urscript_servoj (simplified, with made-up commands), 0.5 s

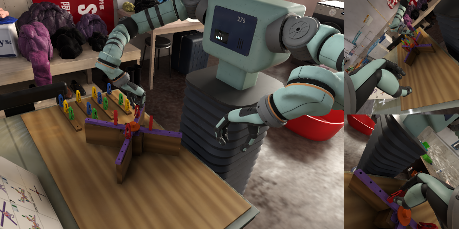R joints 52 45 -61 90 134 -97 -60, 375 -133 162, -2 1 -100, -70 71 2, 3, tips 14 28 104, 14 51 106, 6 37 53. L joints 38 87 -33 103 142 -78 -28, 416 337 340, 0 -1 -100, -34 94 -1, 31, tips 12 -18 104, 18 -61 105, 4 -62 105. Torso joints 359. Base. Camera 831 577 703, -56 -62 -55, -78 62 9
right: servoj([0.9029, 0.7932, -1.0563, 1.5790, 2.3425, -1.6900, -1.0388])
right: rq_move(245)
right: set_thumb([0.014, 0.028, 0.104])
right: set_index([0.014, 0.051, 0.106])
right: set_middle([0.006, 0.037, 0.053])
left: servoj([0.6672, 1.5204, -0.5699, 1.7924, 2.4714, -1.3698, -0.4961])
left: rq_move(157)
left: set_thumb([0.012, -0.018, 0.104])
left: set_index([0.018, -0.061, 0.105])
left: set_middle([0.004, -0.062, 0.105])
set_torso([0.359])
set_base([0.000, 0.000, 0.0000])

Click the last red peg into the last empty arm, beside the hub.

right: servoj([0.9362, 0.8608, -1.0381, 1.6557, 2.3915, -1.6865, -0.9643])
right: rq_move(216)
right: set_thumb([0.013, 0.021, 0.104])
right: set_index([0.013, 0.058, 0.105])
right: set_middle([0.006, 0.037, 0.055])
left: servoj([0.6647, 1.5244, -0.5677, 1.7972, 2.4722, -1.3669, -0.4962])
left: set_index([0.018, -0.060, 0.105])
set_base([0.000, 0.000, -0.0003])
